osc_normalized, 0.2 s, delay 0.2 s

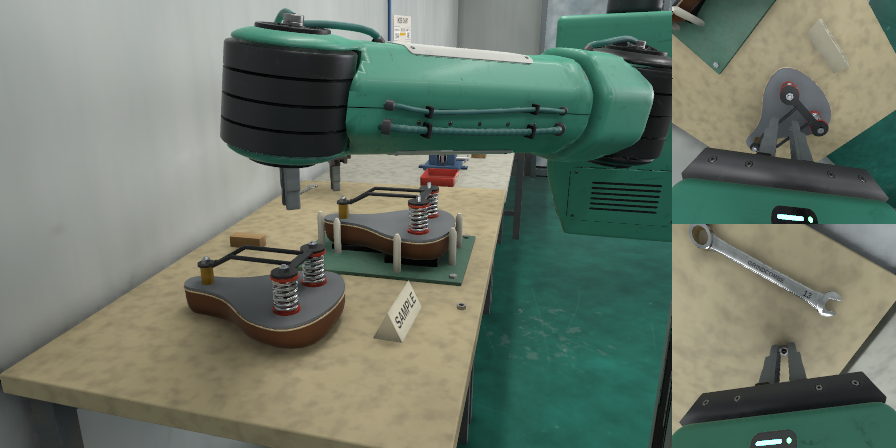R 734 -502 13, -1 -1 -100, 60 -80 0, 12. L 501 228 187, 0 0 -100, -63 78 0, 17. Base. Camera 118 969 414, 37 -88 -31, -93 -38 -3

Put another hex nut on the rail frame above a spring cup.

[-0.087, 0.121, 0.125, 0.000, -0.001, 0.120, 1.00, 0.000, 0.000, 0.000, 0.000, 0.000, 0.000, 0.68, 0.000, 0.000, 0.000]
